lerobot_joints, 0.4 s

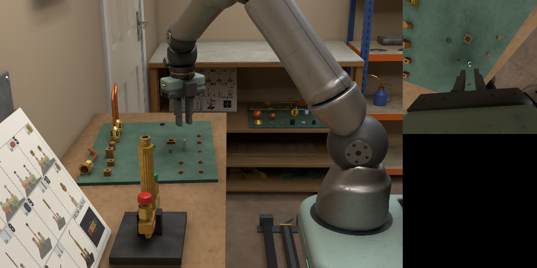R joints 10 31 -43 100 25 59 -9, 414 -346 97, 0 0 -100, -81 -59 0, 20. Torso joints 477. Base. Camera 291 985 549, 5 -94 -35, -100 -5 -2
{"j1.pos": 10.3, "j2.pos": 30.9, "j3.pos": -43.5, "j4.pos": 100.5, "j5.pos": 24.7, "j6.pos": 58.6, "j7.pos": -9.2, "grip.pos": 18, "t1.pos": 477.1, "forward.pos": 0.0, "left.pos": 0.0, "turn_left.pos": 0.0}

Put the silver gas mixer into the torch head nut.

{"j1.pos": 11.7, "j2.pos": 33.0, "j3.pos": -41.6, "j4.pos": 102.3, "j5.pos": 26.8, "j6.pos": 54.7, "j7.pos": -10.9, "grip.pos": 18, "t1.pos": 477.2, "forward.pos": -0.1, "left.pos": 0.0, "turn_left.pos": 0.0}
